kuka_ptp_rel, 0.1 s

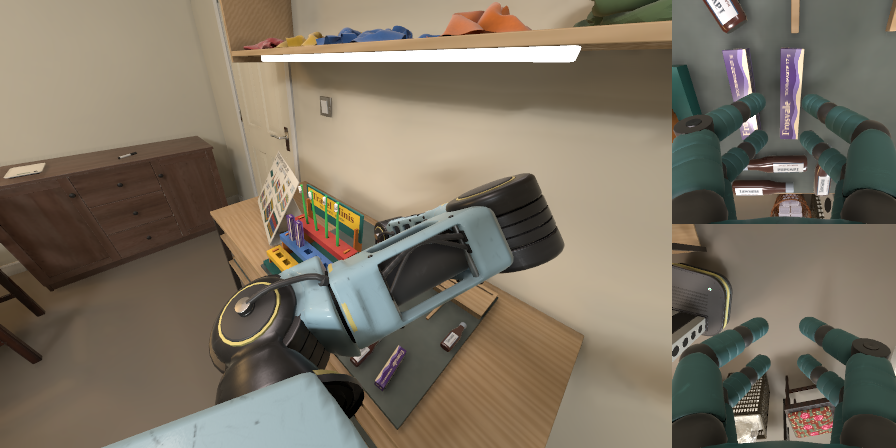R joints 21 115 -20 97 113 -89 72, 365 -527 315, 1 -2 -100, 28 -96 2, 24, tips 19 -20 131, 19 20 131, -19 20 131, -19 -20 131. L joints 110 -5 128 105 -100 -50 18, 376 480 87, 4 2 -100, 32 -95 0, 28, tips 18 22 131, 19 -23 131, -19 -22 131, -19 22 131. Torso joints 708. Base. Head 70 34. Camera 84 82 647, 28 78 -56, 94 -34 0

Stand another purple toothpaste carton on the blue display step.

R: GRIP(24.1)
L: PTP_REL {A1 -0.24, A2 0.08, A3 0.31, A4 -0.28, A5 0.08, A6 0.27, A7 0.18}
